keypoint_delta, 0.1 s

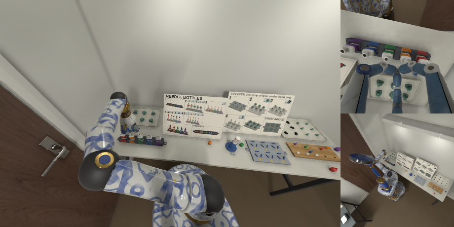R -236 595 412, 2 100 -1, -90 2 43, 8, tips 0 -11 133, 12 6 133, -11 6 133. Base. Camera 1507, 0 73 69, 100 0 0

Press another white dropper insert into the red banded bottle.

R455506510487501504503500497t500505497i491495493m510496493 B500500500
